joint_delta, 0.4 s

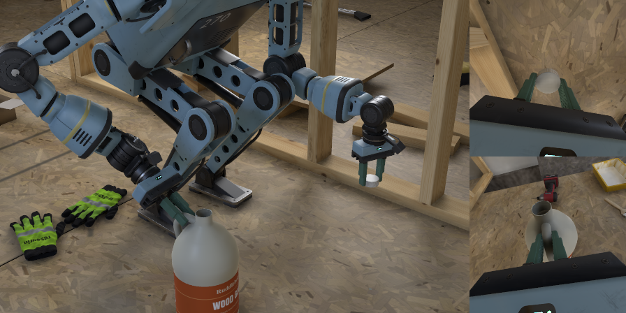R joints -4 54 -25 117 -78 -37 115, 317 -331 256, 83 9 -55, 11 -99 0, 18. L joints 40 -1 2 93 -1 -86 154, 440 264 146, -1 1 -100, -39 -92 0, 44. Torso joints 6. Camera 1280 -1221 1081, -60 66 -46, 74 67 -2

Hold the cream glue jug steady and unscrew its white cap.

R501500499500504500495482 L477453696454487585535490
